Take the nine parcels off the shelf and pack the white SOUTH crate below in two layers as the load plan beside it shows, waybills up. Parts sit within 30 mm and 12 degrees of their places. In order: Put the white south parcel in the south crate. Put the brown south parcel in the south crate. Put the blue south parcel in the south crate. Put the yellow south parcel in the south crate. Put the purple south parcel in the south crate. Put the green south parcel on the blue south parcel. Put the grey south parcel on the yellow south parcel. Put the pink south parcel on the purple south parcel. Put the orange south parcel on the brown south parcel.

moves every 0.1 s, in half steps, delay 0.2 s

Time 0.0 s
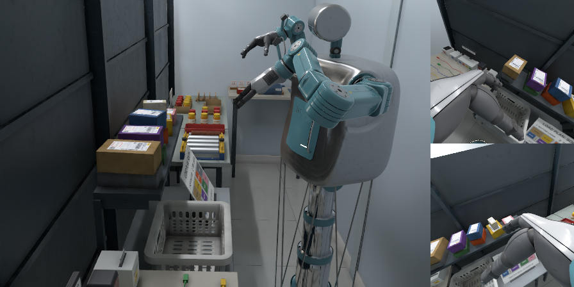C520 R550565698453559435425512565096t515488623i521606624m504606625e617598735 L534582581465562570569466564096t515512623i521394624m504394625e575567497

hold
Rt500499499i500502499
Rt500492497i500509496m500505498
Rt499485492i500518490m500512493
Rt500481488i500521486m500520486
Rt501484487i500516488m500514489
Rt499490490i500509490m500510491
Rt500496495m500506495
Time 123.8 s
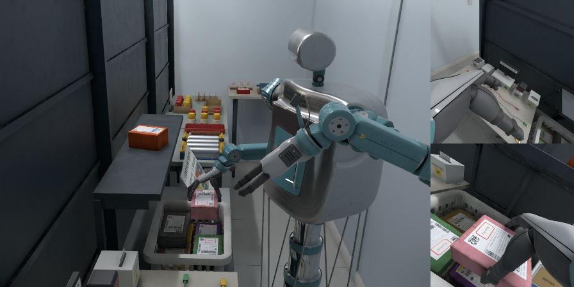C520 R499709631498596474400499502096t515487622i521609622m504609623e593657667 L528601467459563567563466570096t515512623i521394624m504394625e631592451

R504560502
R504558502
R502548500
R502536500
R502528500
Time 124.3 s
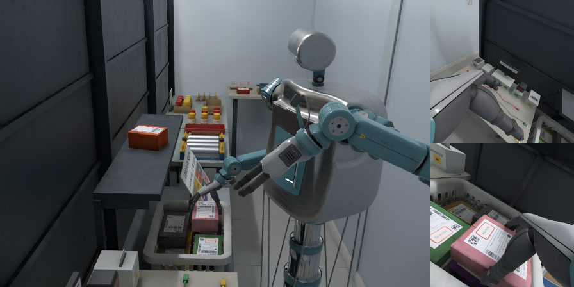C520 R500723631498596473400499502096t515487622i521608622m505609623e592659665 L528601467459563567563466570096t515512623i521394624m504394625e631592451

R500522500
R500512500
hold
R500500500
hold
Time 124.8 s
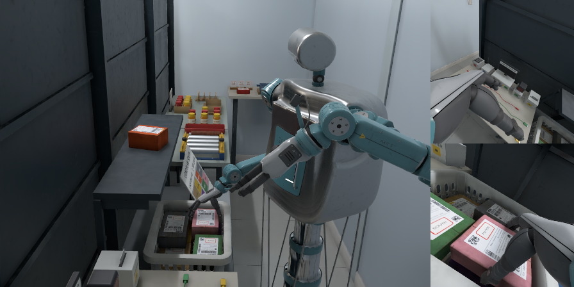C520 R500729631498596473400499502096t515487622i521608622m505609623e591660664 L528601467459563567563466570096t515512623i521394624m504394625e631592451

Rt500506501i499492503m500498500
Rt500503500i500494502m500499500
Rt500501500i500496502m500501500
Rt500499499i500496501
Rt500498499i499497501m500501500
Rt500498499i500498500m500502499
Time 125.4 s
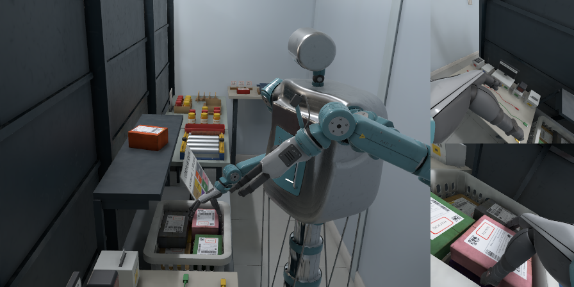C520 R500729631498596473400499502096t515485621i521609622m504610623e591660664 L528601467459563567563466570096t515512623i521394624m504394625e631592451

Ri500500501
Ri500501500
hold
hold
hold
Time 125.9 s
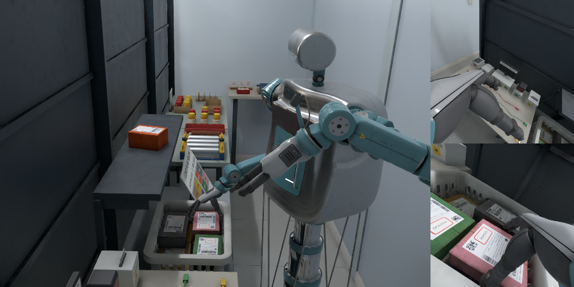C520 R500729631498596473400499502096t515483620i521610622m504612622e591660664 L528601467459563567563466570096t515512623i521394624m504394625e631592451

Rt500499500i500501499m500501500
R498502500t500497499i500503498m500502499
R496500500t500496498i500505497m500503498
R496498500
Rt500498499m500502499
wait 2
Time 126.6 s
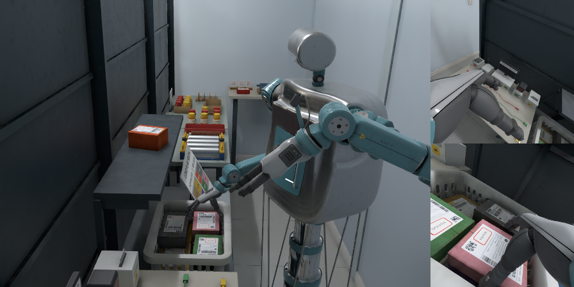C520 R499729631498596473400499502096t515479618i521615619m504615620e590660664 L528601467459563567563466570096t515512623i521394624m504394625e631592451

R492480500
R484458500500498500500t500498499i500503498m500503498
R482434504502494502500t499497498
R486416510502488504500
R488406516504476506500t500499499
R489402522504466508500
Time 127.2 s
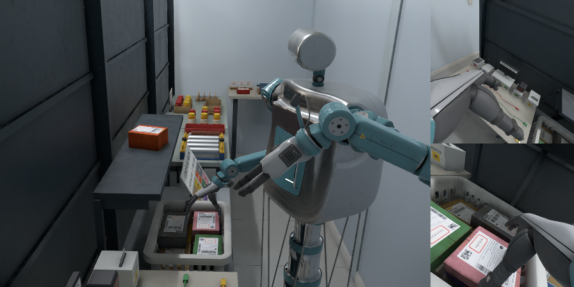C520 R496716633498597474400497498096t514476616i521618617m504618618e589658670 L528601467459562567563466570096t515512623i521394624m504394625e631592451

R487402526506462508500
R487400526506462508500
R487398526506462508500
R487396526506462508500
R489396524506464508500e461414561
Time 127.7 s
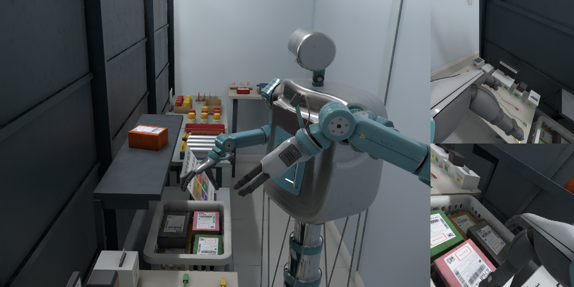C520 R493692639498598479405492469096t515476616i521618617m504618618e578639695 L528601467459562567563466570096t515512623i521394624m504394625e631592451

R489396522508464508500e475442537
R486398520510464510500e476468519
R480398520510464510500
R464404521512466512500
R448408519514468512500
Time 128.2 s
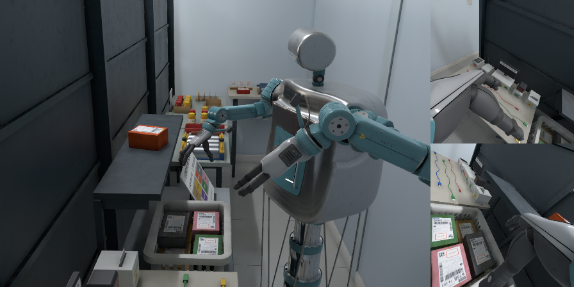C520 R489662646496599487425488435096t515476616i521618617m504618618e569624705 L528601467459562567563466570096t515512623i521394624m504394625e631592451

R430418518516472512500
R418428518516474512500
R410438522516474512500
R407448524516474512500
R403462528518474512500
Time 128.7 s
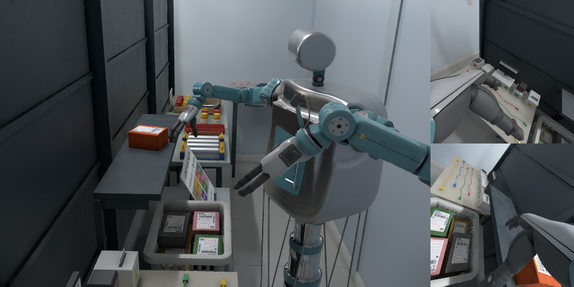C520 R470640652487599499446492416096t515476616i521618617m504618618e548610708 L528601467459562567563466570096t515512623i521394624m504394625e631592451

R401474532518476512500
R407486530516478512500
R421494528512480510500
R442500521510486508500
R460502515508492506500
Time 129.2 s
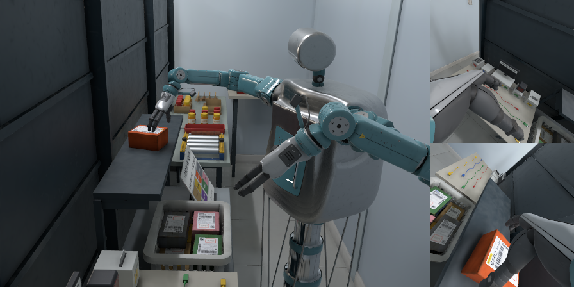C520 R445634659477597508466500406096t515476616i521618617m504618618e529590702 L528601467459563567563466570096t515512623i521394624m504394625e631592451

R480502506
hold
hold
R500500502
hold
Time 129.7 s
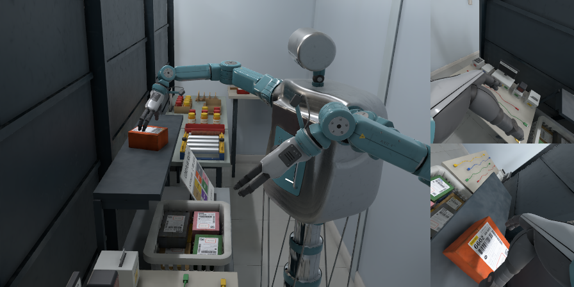C520 R440634661474596511470503405096t515476616i521618617m504618618e525586699 L528601467459563567563466570096t515512623i521394624m504394625e631592451

R500504500t500501501i500498502m500498502
R500520500t500502501i500499500m500499500
R500536502t500506503i500496502m500498501
R498540502t501504502i500497502m500497502
R498536502m500499501
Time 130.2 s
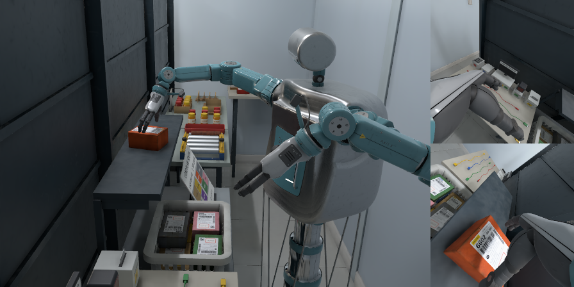C520 R440639662475596511470503405096t515479618i521615618m504617619e524586699 L528601467459562567563466570096t515512623i521394624m504394625e631592451

R498522500t500505502i500495502m500497501
Rt500499500i500499500m500499500
Rt500501500i500497501m500498501
Rt500505502i500495502m500497501
Rt500510503i500492503m500496501
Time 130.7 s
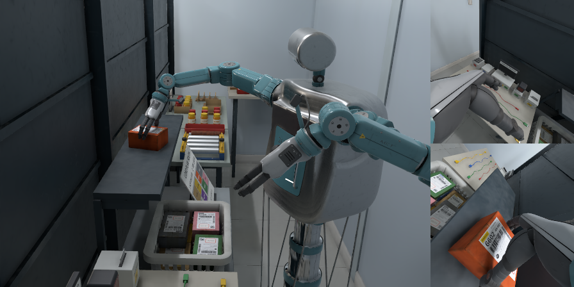C520 R439643662474596511470503405096t515481619i521612620m504614620e524587699 L528601467459562567563466570096t515512623i521394624m504394625e631592451

hold
Rt500509502i500493503m500497501
hold
Rt501507502i500492503m500498501
Ri500490503
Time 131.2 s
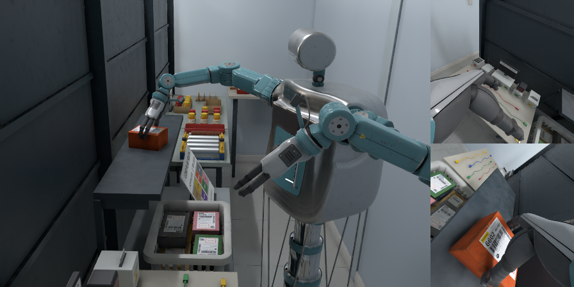C520 R439643662474596511470503405096t515487621i521611621m504610622e524587699 L528601467459562567563466570096t515512623i521394624m504394625e631592451

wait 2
R500498502
R500494500
R500488500
R500482500
R500482500
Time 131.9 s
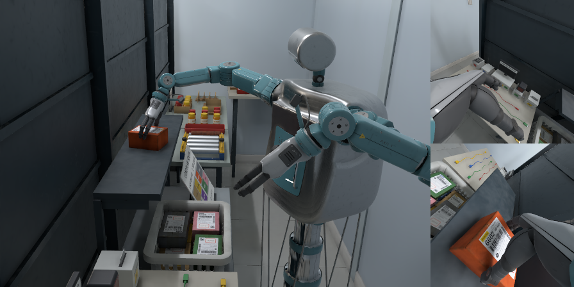C520 R439642662475596511470503405096t516487621i521610621m505609622e524587699 L528601467459563567563466570096t515512623i521394624m504394625e631592451

R500486500
R500492500t499505501m500497501
hold
hold
R516488498500502500500t498507501i499490504
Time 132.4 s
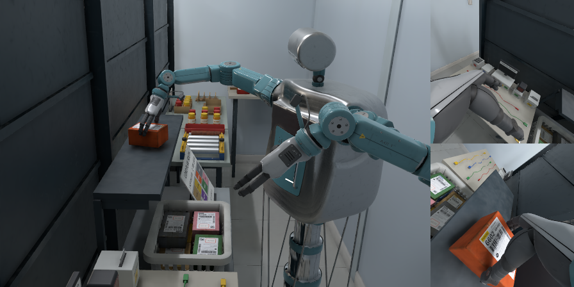C520 R439639662474596511470503405096t516487621i521610621m505609623e524586699 L528601467459563567563466570096t515512623i521394624m504394625e631592451

R538480499500504502500t498508502i499489504m500497501
R570478500500506502500
R596482500498508500500e573586536
R608488499498508500500t500509501e583592528
R610492501500510498500
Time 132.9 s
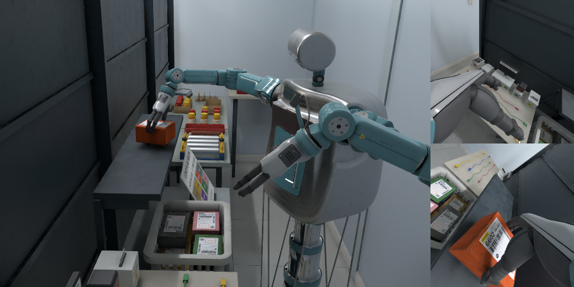C520 R456635662474596512465502406096t515486621i521610621m505608623e536599705 L528601467459562567563466570096t515512623i521394624m504394625e631592451

R610494501498510496500
R612498499496512496500
R610512499496514494500
R604526498496514490500
R582552494496516488500e580544486
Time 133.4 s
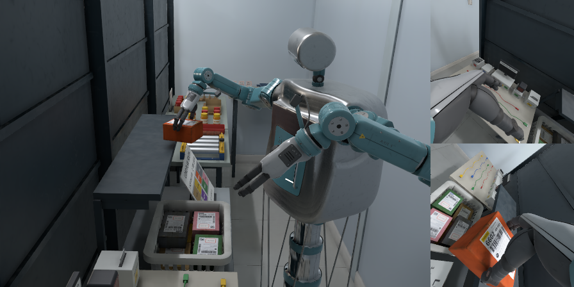C520 R482635662477596512455500410096t515488621i521610621m505609623e557620707 L528601467459562567563466570096t515512623i521394624m504394625e631592451

R558576491496518488500
R530594483496520490500
R509602476498522492500
R493604466500524492500
R485598454500526494500
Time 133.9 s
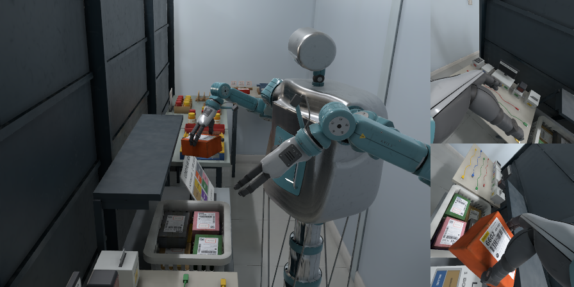C520 R495658658488598513439503421096t515488621i521610621m505609623e574630702 L528601467459563567563466570096t515512623i521394624m504394625e631592451

R477586439502528498500
R472576427504528502500e451544473
R468566415506530504500e439562455
R468556407506532504500e434578434
R466546403506532506500e436584411
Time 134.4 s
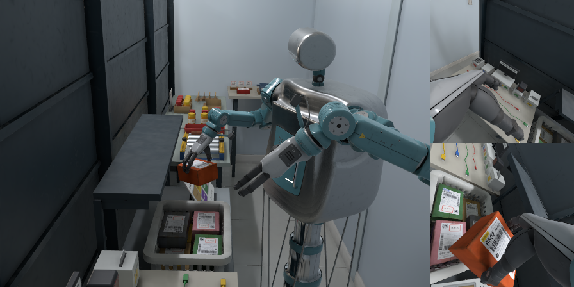C520 R489678642493598518422506438096t515488621i521610621m505609623e565641695 L528601467459563567563466570096t515512623i521394624m504394625e631592451

R468540401506532506500e443584393
R468538399506532506500
R470538399506532504500
R472536399506532504500
R472536399504532504500
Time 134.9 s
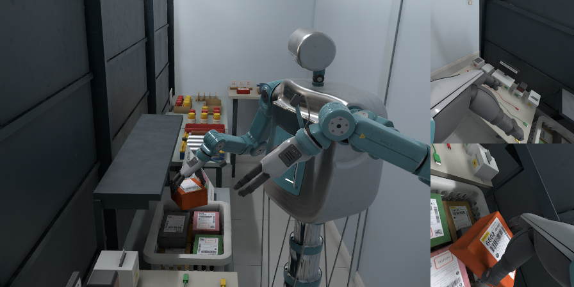C520 R480691613497597526406505468096t515488621i521610621m505609623e550661666 L528601467459563567563466570096t515512623i521394624m504394625e631592451

R472538399504532504500t500507501i500488503m499497500
R474538401502532502500e463504389
R478532410502528502500e452490415
R480526426502524502500e450482435
R485520446500518502500e467484449
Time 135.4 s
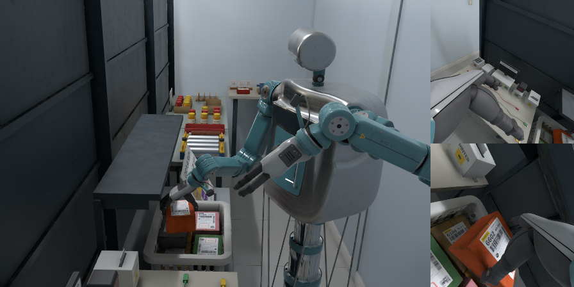C520 R474699590502596529400504493096t516488621i521609621m504609623e540665636 L528601467459563567563466570096t515512623i521394624m504394625e631592451

R489514464500512502500
R496506482
hold
R500500500
Rt498507501i500489504
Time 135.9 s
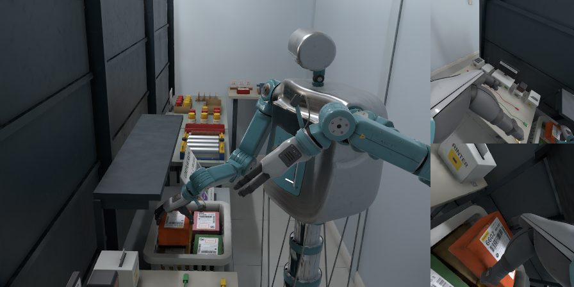C520 R472703581504595530400503503096t516488621i521609621m504609623e535662627 L528601467459563567563466570096t515512623i521394624m504394625e631592451

R500502500
R500516500
R500534500502500500500
R500548498
R498556498
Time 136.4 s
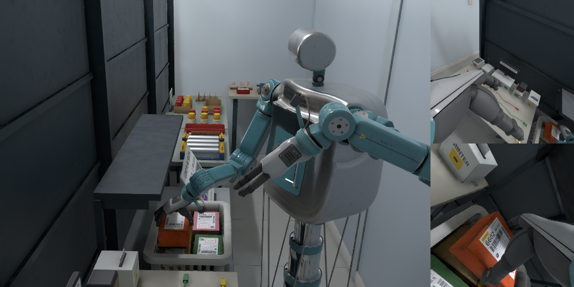C520 R471708581504595531400503503096t515488621i521610621m504609623e536663627 L528601467459563567563466570096t515512623i521394624m504394625e631592451

R496560498
R496558498
R498554498
R498550498
R498540498
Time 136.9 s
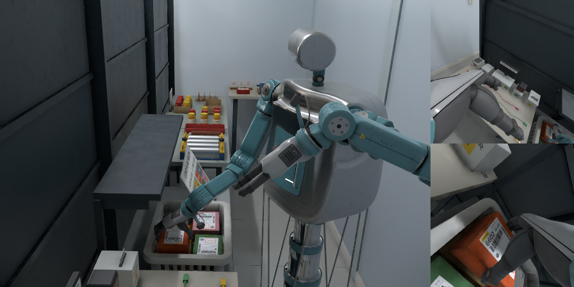C520 R471722581504595531400503503096t515488621i521610621m504609623e537662624 L528601467459563567563466570096t515512623i521394624m504394625e631592451

R498530500
R500524500
R500520500t499505501i499490503
R502512498t500502500i500497501m500499500
Rt500499500i500501500m500501500
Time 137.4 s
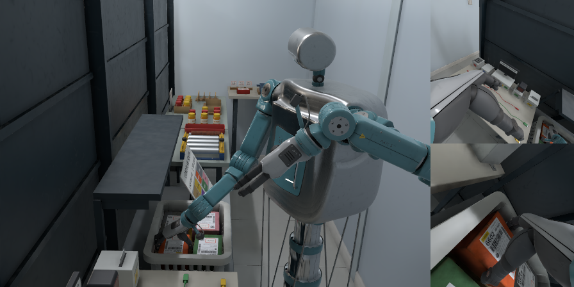C520 R470730581504595531400503503096t515487621i521610621m504608623e536662621 L528601467459563567563466570096t515512623i521394624m504394625e631592451

R504500500t500499499i501501499m500502499
Rt500499499i501501499m500502499
Rt500499499m500502498
R502500500m500501499
hold
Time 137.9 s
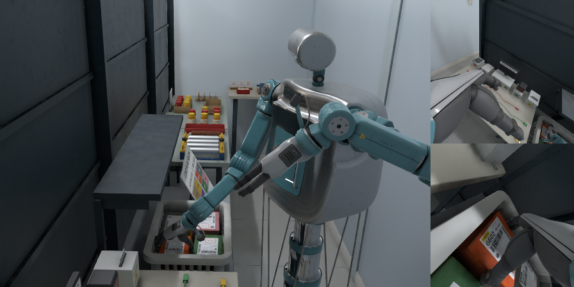C520 R471731580504595531400503503096t515484620i522613619m504611621e537662621 L528601467459562567563466570096t515512623i521394624m504394625e631592451

hold
Ri499500500
R500496500
R500480500
R504462502
R512448506i500499501e505508528
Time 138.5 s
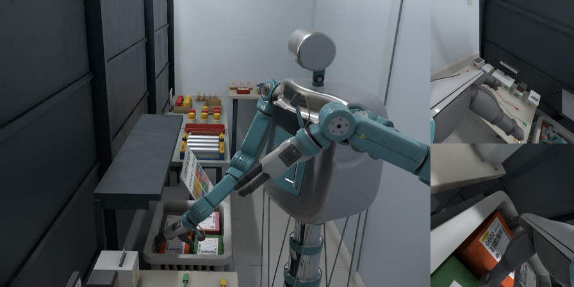C520 R471729580504595530400503503096t515484620i521613619m504612621e537662622 L528601467459562567563466570096t515512623i521394624m504394625e631592451

R522442513t500498499i501500500m500502499e511510538
R537442535498498500500t500496499i500501500e519514562
R549444557496498500500t500496499m500503500e528514583
R558446569496496500500t500497499m500502500
R562444571494496500500
